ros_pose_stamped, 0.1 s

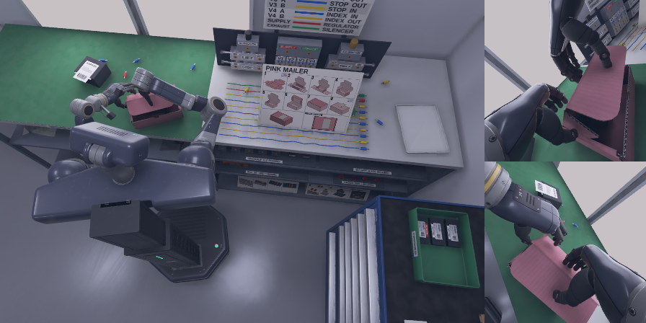R 493 5 1016, -12 -4 -99, 93 34 -12, 57, tips 15 11 124, 21 83 126, 4 83 125, -12 84 122, -27 86 109. L 525 101 980, 28 -24 -93, -73 58 -37, 56, tips 15 -10 124, 21 -82 126, 4 -80 125, -12 -75 122, -28 -77 109. Base. Camera -324 -330 2140, 38 -3 -92, -12 -99 -1
right_pose: {position: {x: 0.4930, y: 0.0046, z: 1.0160}, orientation: {x: -0.574, y: -0.816, z: 0.050, w: 0.036}}
right_gripper: {position: 0.0570}
right_thumb: {thumb_x: 0.0150, thumb_y: 0.0109, thumb_z: 0.1243}
right_index: {index_x: 0.0206, index_y: 0.0827, index_z: 0.1256}
right_middle: {middle_x: 0.0043, middle_y: 0.0831, middle_z: 0.1250}
right_ring: {ring_x: -0.0122, ring_y: 0.0837, ring_z: 0.1217}
right_little: {little_x: -0.0270, little_y: 0.0859, little_z: 0.1092}
left_pose: {position: {x: 0.5250, y: 0.1010, z: 0.9795}, orientation: {x: -0.426, y: 0.884, z: -0.174, w: 0.077}}
left_gripper: {position: 0.0556}
left_thumb: {thumb_x: 0.0147, thumb_y: -0.0101, thumb_z: 0.1245}
left_index: {index_x: 0.0205, index_y: -0.0818, index_z: 0.1257}
left_middle: {middle_x: 0.0038, middle_y: -0.0797, middle_z: 0.1249}
left_ring: {ring_x: -0.0121, ring_y: -0.0749, ring_z: 0.1217}
left_little: {little_x: -0.0280, little_y: -0.0769, little_z: 0.1088}
base: {forward: 0.0000, left: 0.0000, turn_left: 0.000}

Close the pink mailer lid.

right_pose: {position: {x: 0.4934, y: 0.0048, z: 1.0156}, orientation: {x: -0.574, y: -0.817, z: 0.049, w: 0.036}}
right_gripper: {position: 0.0581}
right_thumb: {thumb_x: 0.0151, thumb_y: 0.0103, thumb_z: 0.1243}
right_index: {index_x: 0.0207, index_y: 0.0830, index_z: 0.1256}
right_middle: {middle_x: 0.0043, middle_y: 0.0827, middle_z: 0.1249}
right_ring: {ring_x: -0.0122, ring_y: 0.0843, ring_z: 0.1217}
right_little: {little_x: -0.0270, little_y: 0.0867, little_z: 0.1093}
left_pose: {position: {x: 0.5508, y: 0.1053, z: 0.9646}, orientation: {x: -0.402, y: 0.905, z: -0.138, w: 0.018}}
left_gripper: {position: 0.0645}
left_thumb: {thumb_x: 0.0148, thumb_y: -0.0034, thumb_z: 0.1245}
left_index: {index_x: 0.0205, index_y: -0.0894, index_z: 0.1257}
left_middle: {middle_x: 0.0038, middle_y: -0.0887, middle_z: 0.1249}
left_ring: {ring_x: -0.0121, ring_y: -0.0864, ring_z: 0.1217}
left_little: {little_x: -0.0275, little_y: -0.0869, little_z: 0.1083}
base: {forward: 0.0001, left: 0.0001, turn_left: 0.000}
